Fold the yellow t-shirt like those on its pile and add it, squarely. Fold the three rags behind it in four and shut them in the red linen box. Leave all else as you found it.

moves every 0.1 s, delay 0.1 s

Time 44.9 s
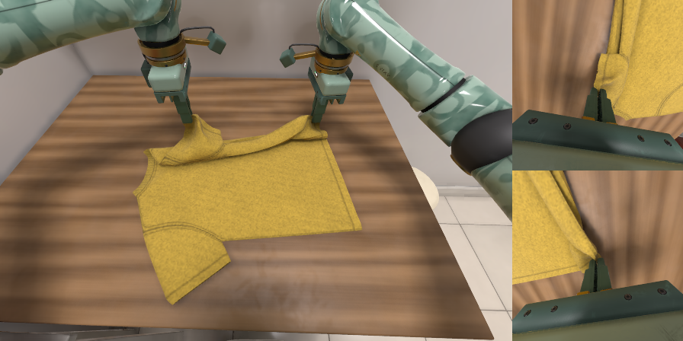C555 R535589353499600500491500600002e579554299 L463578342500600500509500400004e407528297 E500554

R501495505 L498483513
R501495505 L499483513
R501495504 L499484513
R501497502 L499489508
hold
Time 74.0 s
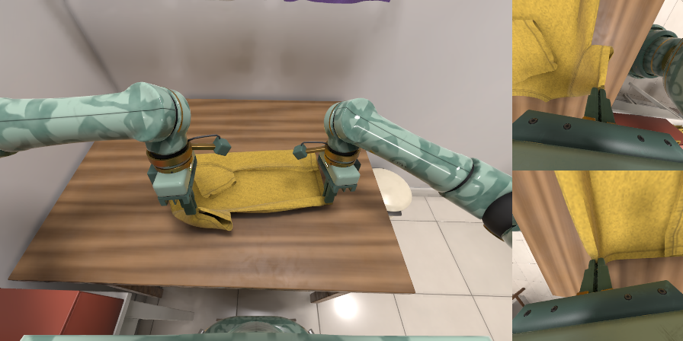C555 R544622316503597474492526596004e599575285 L465605302503597475508475404002e395547294 E500554

R500497507492500499500 L499493522491500499500
R499498507491500499500 L498493523491500499500
R499498508491500499500 L498495523492500499500
R500498507492500500500 L498497522493500499500
R500498504495500500500 L499498514495500500500
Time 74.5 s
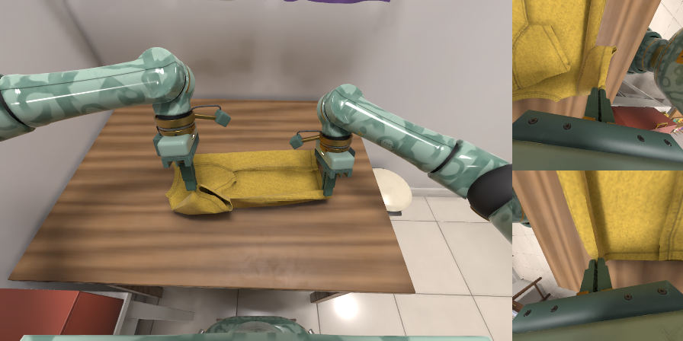C555 R544621319504591459492541591004e593571291 L465602314504591459508459409002e401545298 E500554

R500499501
hold
hold
hold
hold
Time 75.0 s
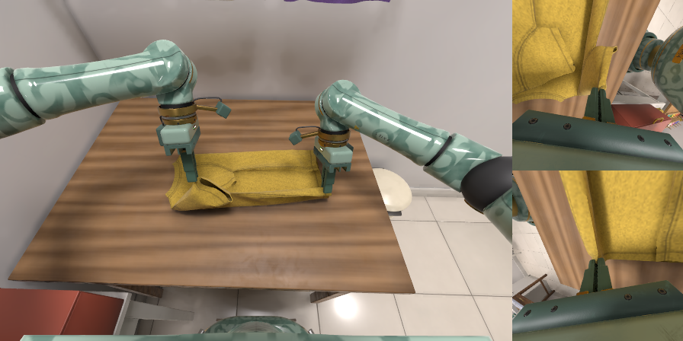C555 R544621320504590457492543590004e592571292 L465601316504590457508457410002e403545299 E500554

hold
R500499500
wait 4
R500499499
Re503501502 L500499500e499504501
R500498500e505502504 Le498506502
Re506504506 Le497506503
